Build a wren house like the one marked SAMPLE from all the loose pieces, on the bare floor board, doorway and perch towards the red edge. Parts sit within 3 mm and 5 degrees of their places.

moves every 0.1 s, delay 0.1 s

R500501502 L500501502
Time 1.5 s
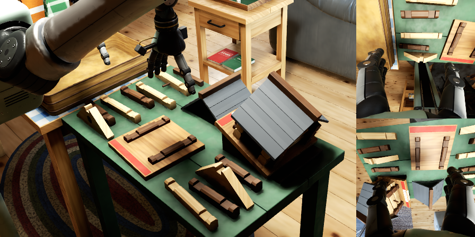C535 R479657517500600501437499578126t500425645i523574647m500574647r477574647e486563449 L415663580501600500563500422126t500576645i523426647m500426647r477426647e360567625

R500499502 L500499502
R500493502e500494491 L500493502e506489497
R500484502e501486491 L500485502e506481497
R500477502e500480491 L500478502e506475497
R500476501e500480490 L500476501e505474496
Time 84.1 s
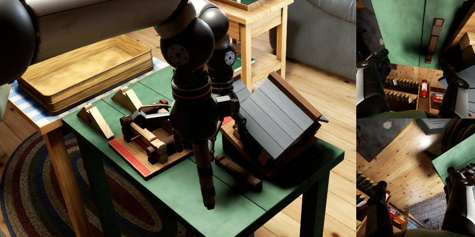C535 R494633395500600501484499599126t500425645i523574647m500574647r477574647e447542340 L510691481499598478578514560114t500566645i523435647m500435647r477434647e457591539

L499533501
L499530501
L498528501
L498525501
L498520500
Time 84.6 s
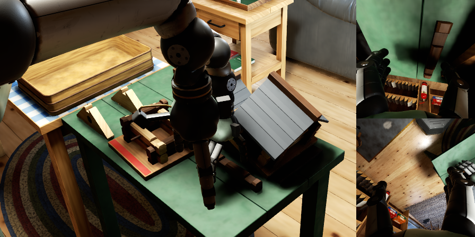C535 R494633396500600501484499599126t500425645i523574647m500574647r477574647e447542340 L510708481500597478578514561114t500567645i523435647m500435647r477434647e457601535

L498517500
L499513501
L499509501
L498505500
L496501498
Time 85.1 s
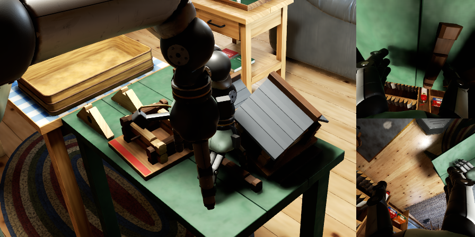C535 R494633395500600501484499599126t500425645i523574647m500574647r477574647e447542340 L510715481500597478578514560114t500567645i523435647m500435647r477434647e456605532

L494499497e501498500
L492499495e501497500
L490499494
L490498493
L490499493
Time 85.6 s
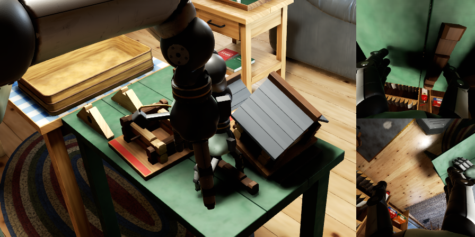C535 R494633395501600501484499599126t500425645i523574647m500574647r477574647e447542340 L506715478500597478578514561114t500567645i523435647m500435647r477434647e456604533

L491499494
L493498496
L496493499
L500488502
L500484502
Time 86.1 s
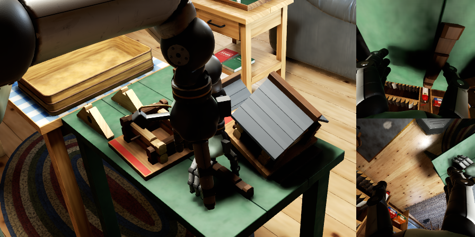C535 R494633395500600501484499599126t500425645i523574647m500574647r477574647e447542340 L504712476500597478578514561114t500567645i523435647m500435647r477434647e456603535

L499484501
L499489501
L499495501
hold
hold
hold
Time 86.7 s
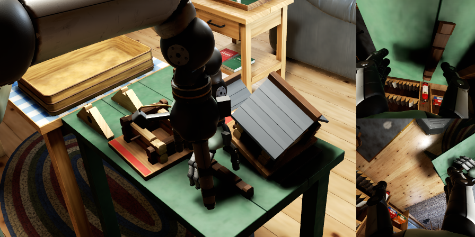C535 R494633395500600501484499599126t500425645i523574647m500574647r477574647e447542340 L504708476500597478578514560114t500567645i523435647m500435647r477434647e456600536

hold
hold
L498499502
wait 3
L499496501t500496500i500502500m500502500r500503500
L499492501t500493500i500506500m500506500r500506500
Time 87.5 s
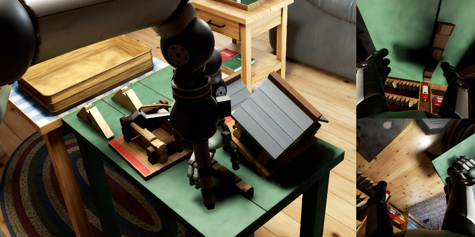C535 R494633396500600501484499599126t500425645i523574647m500574647r477574647e447542340 L504708477500597478578514560113t500566645i523435647m500435647r477435647e456600537

L500486502501500500500t500490500i500509500m500509500r500509500
L502479503502500500500t500491500i500510500m500510500r500510500
L504474503503500500500t500493500i500510500m500510500r500511500
L504472504504501500500t500494500i500511500m500510500r500511500
L504472505505501500500t500494500i500511500m500510500r500511500
